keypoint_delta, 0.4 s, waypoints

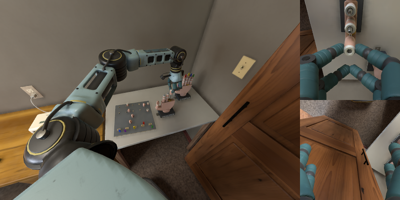R 364 47 66, 0 100 0, -78 0 63, 112, tips 19 -66 131, 19 66 131, -19 66 131, -19 -66 131. L 155 414 502, 10 99 1, -28 2 96, 12, tips 18 13 130, 19 -15 131, -19 -6 128, -19 6 128. Base. Head 39 46. Camera 651, 0 72 70, 100 0 0

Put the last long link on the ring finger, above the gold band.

R500500500 L500553500503499489496500511t500491496i500516493m500506496r500493496 B500500500 E499500
